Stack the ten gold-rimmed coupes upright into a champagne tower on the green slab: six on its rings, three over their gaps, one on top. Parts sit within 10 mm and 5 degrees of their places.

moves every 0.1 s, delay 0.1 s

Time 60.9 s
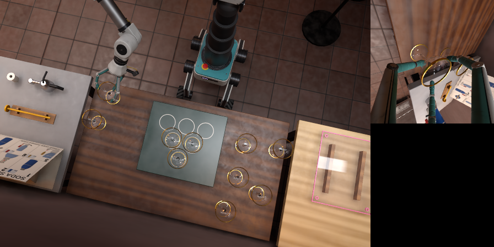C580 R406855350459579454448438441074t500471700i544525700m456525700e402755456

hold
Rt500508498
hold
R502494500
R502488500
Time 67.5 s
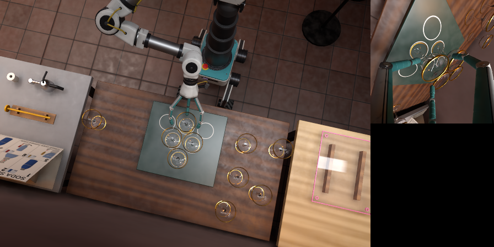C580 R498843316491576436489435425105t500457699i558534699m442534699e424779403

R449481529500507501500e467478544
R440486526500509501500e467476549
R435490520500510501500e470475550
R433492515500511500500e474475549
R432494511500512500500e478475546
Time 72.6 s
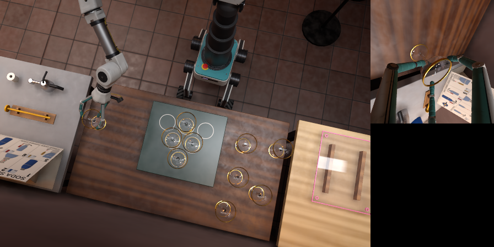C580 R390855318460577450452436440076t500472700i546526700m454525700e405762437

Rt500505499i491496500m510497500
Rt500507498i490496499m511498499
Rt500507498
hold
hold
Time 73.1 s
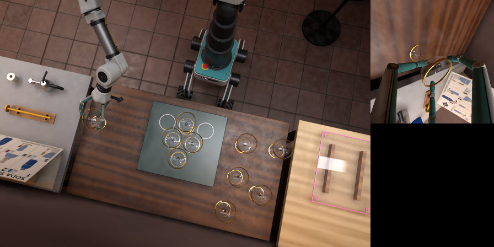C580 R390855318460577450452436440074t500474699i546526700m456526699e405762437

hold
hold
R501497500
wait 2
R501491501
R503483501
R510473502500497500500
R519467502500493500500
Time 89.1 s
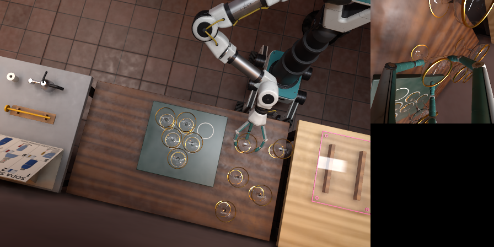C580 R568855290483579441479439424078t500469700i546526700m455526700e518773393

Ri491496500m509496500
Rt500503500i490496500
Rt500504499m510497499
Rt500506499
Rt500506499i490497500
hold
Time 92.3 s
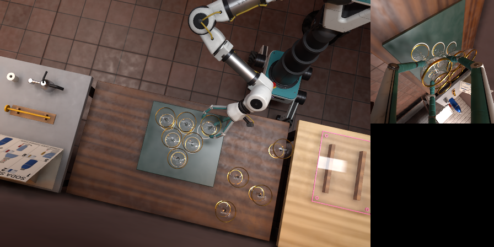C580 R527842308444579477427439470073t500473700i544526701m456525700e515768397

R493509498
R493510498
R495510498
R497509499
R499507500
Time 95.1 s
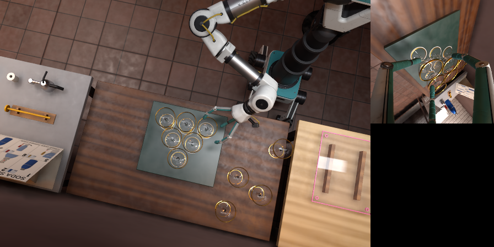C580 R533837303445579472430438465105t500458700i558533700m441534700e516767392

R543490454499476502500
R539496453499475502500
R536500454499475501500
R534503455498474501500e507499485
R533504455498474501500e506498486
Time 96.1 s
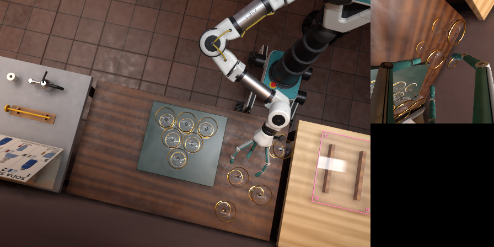C580 R565835264472575440469434431105t500458700i558533700m441534700e525768374

R537503451498479500500
R535502455498482500500e518498474
R529502464498487500500
R522502473498492500500
R514501484499496500500
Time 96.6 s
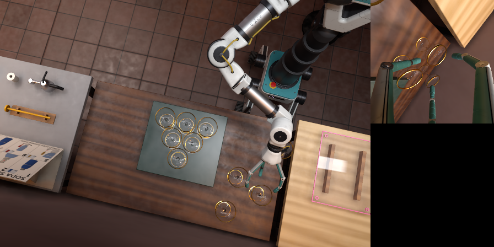C580 R580837244490574434490433427105t500458700i558533700m441534700e532768363

hold
hold
R501499500
hold
hold
hold
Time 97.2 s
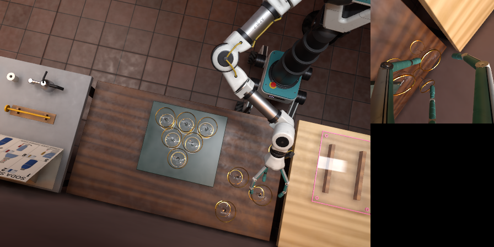C580 R583838240492574433492432427105t500458700i558533700m441534700e535769360

R501505498
R500513495
R500524490
R499531487
R500533486e515514493
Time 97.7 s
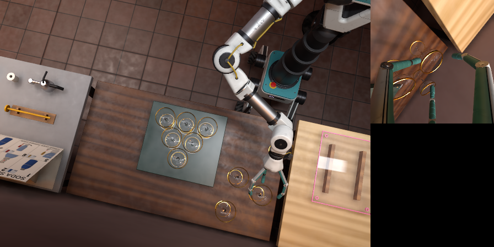C580 R583843237492574433492432427105t500458700i558533700m441534700e536771360

R499530487
R500525490
R500518493
R501510495
R501504498
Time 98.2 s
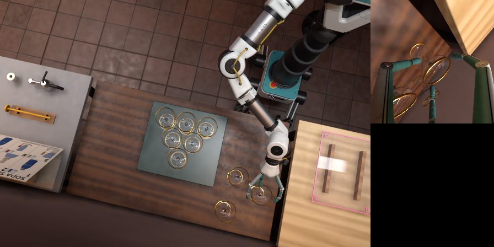C580 R582854233492574433492432427105t500458700i558533700m441534700e542776357

hold
hold
hold
Rt500508500i491495501m509495501
hold
Rt500508500i491495501m509495501
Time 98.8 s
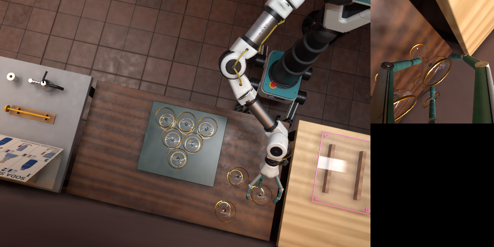C580 R582855232492574433492432427096t500462700i554531700m445532700e543777357

Rt500507500i493496500m507496500
Rt500507500m506497500
Rt500506500i496498499m504497499
Ri497498499m503498499
Ri497498499m504498499
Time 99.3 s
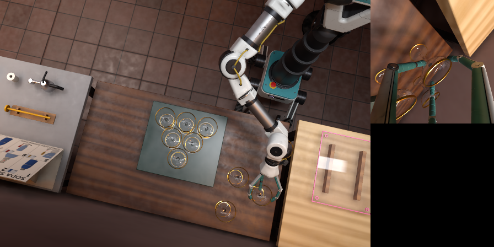C580 R582855232492574433492432427076t500473700i546526700m454526700e543777357

Ri496498499m505497499
Ri494497499m507497499
Ri493497499m508496499
Rt500500499i491497499m510496499
Ri490498500m510497500
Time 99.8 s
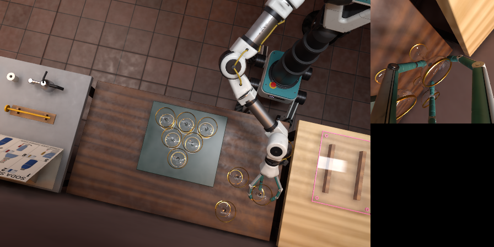C580 R582855232492574433492432427073t500473700i545525699m456525699e543777357

hold
R501495501
R501487500
R501474500
R501460500500501500500
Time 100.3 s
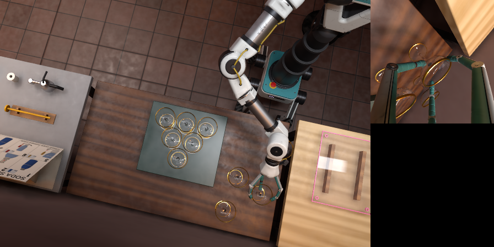C580 R582853232492574433492432427073t500472699i544524700m456524700e542776357

R499447500500503500500e488473496
R496437500500505500500e487468496
R490432503501507500500e485465498
R481432507501508500500e482466503
R470438513501509500500e478469511
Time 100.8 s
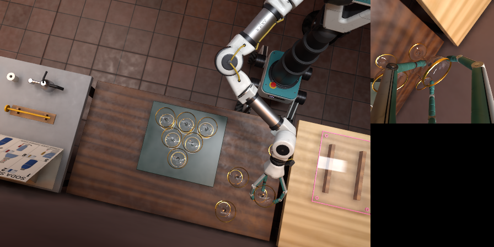C580 R579831232489574433488432427073t500472699i544524700m456524700e538766356

R458449520501510500500e474474520
R450462527500511500500e471480528
R445473533500511500500e470485534
R442482537500512500500e470490539
R442487539501512500500e472490540
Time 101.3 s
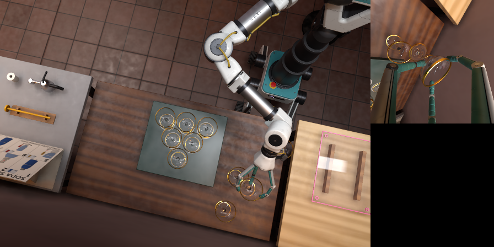C580 R560814241480574436477433430073t500472699i544524700m456524700e527756364

R442491541501512500500e474491541
R443493542501512500500
R443495543500512500500
R443497544500512500500
R443497544500511500500
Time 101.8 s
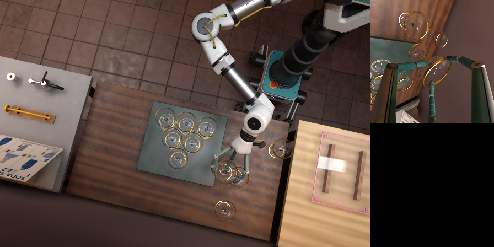C580 R535812258470574440466433434073t500472699i544524700m456524700e517753381

R444498545501511500500e483490547
R444498545501510501500e485489547
R444498545501510501500e487488548
R447499543500509500500
R451499540500507500500
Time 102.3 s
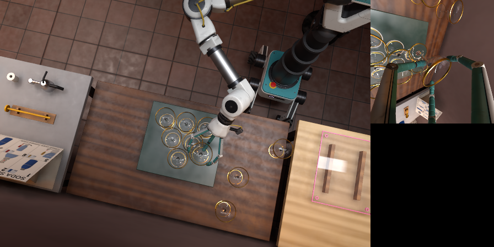C580 R511812276461575446457434439073t500472699i544524700m456524700e510750399

R459500534500506500500
R467501526
R478502517
R488501509
hold
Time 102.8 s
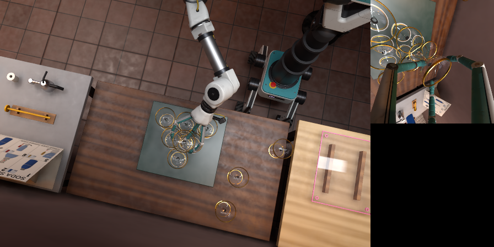C580 R496813287458575448453434442073t500472699i544524700m456524700e507747413

R500498502
hold
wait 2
R499501498
R497505495499500501500
R495508494
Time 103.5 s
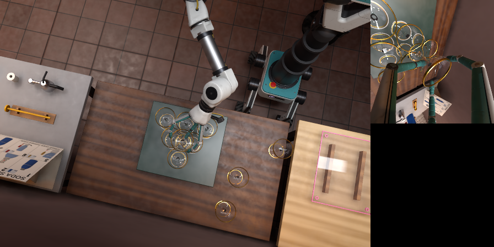C580 R495813288458575449452434442073t500472699i544524700m456524700e507747414

R496510494499500502500
R497510495
R498509497
R499506498
R500504500499500500500
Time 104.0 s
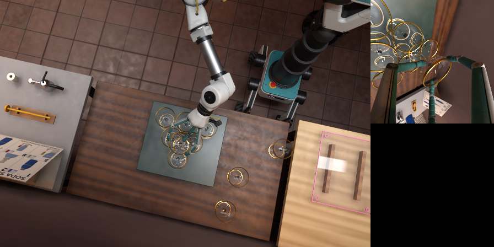C580 R493818285457574448454432443073t500472699i544524700m456524700e508749412

hold
R502501501
hold
hold
Rt500493501i509505500m491505500
Rt500492501
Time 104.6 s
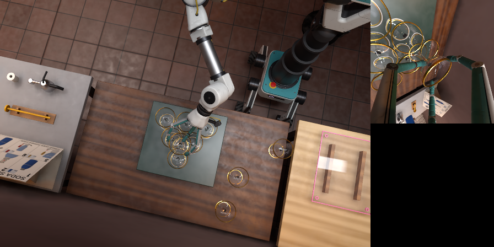C580 R492819285457573447453432443073t500472699i544524700m456524700e508750412

Ri509505500m491505500
Rt500494499i509505499m491505499
Rt500494500i507505500m493505500
Rt500494500i504503500m496504500
hold
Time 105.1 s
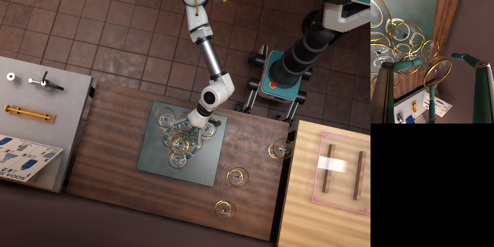C580 R492819285457573447453432443103t500460700i558533700m442533700e508750412

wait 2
R503492503
R506485505
R513476509
R521471513500499500500
R536471513500497500500
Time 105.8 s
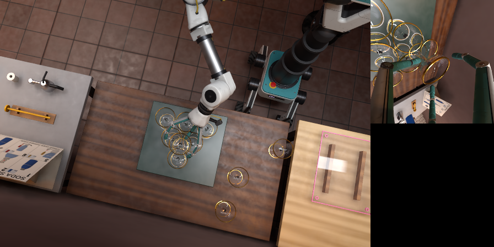C580 R494816286457573447453432443105t500458700i559533700m442534700e508749413

R551475511501495500500e499492504
R562485505501492500500e500496495
R567496498501490500500
R566508490500489500500
R564517483500488500500
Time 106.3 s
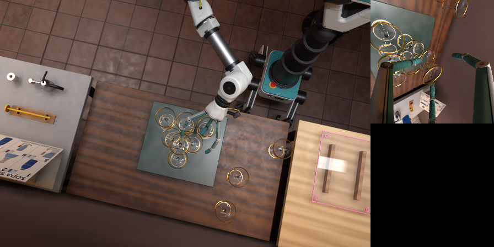C580 R513808289461574445458432440105t500458700i559533700m442534700e507746413

R561524477501487500500
R558528472501487500500e508518465
R554532468500487500500e510517463
R550534465500487500500e513520462
R547536463500488499500e515522463
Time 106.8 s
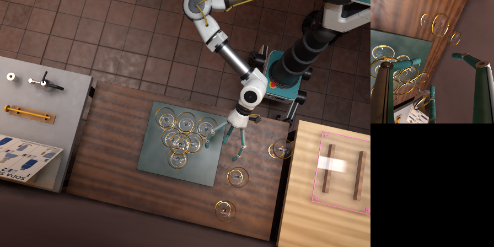C580 R538818279471574439469433433105t500458700i559533700m442534700e510753399

R543536463500489499500e517522463
R538535465500491500500
R532531468500492500500
R524525474
R517519481
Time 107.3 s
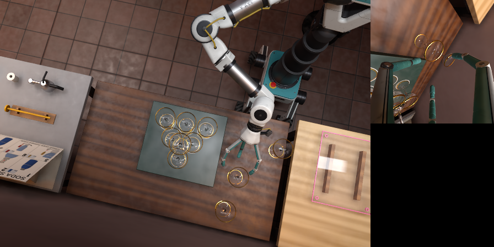C580 R555832264480575436479433428105t500458700i559533700m442534700e517762384

R510512489499498500500
hold
hold
hold
hold
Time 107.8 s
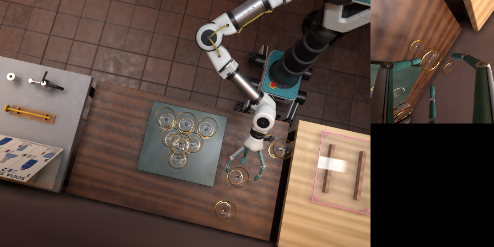C580 R559838259483574435481433428105t500458700i559533700m442534700e521766379

R500506498
R499513494
R499524490
R498531487
R498533486500500500500e511514490
